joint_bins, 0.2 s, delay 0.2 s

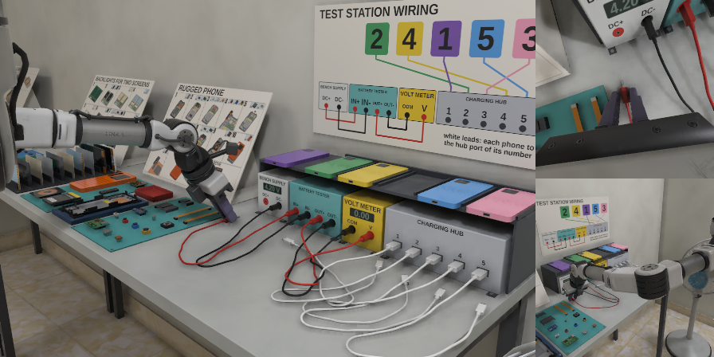R joints -61 84 99 85 -85 -50 -1, 883 130 17, 45 -21 -87, -41 -91 1, 18. Torso joints 637. Camera -11 -479 407, 84 47 -27, 49 -87 -1

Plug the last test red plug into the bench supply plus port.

128 128 128 128 128 128 128 1 128
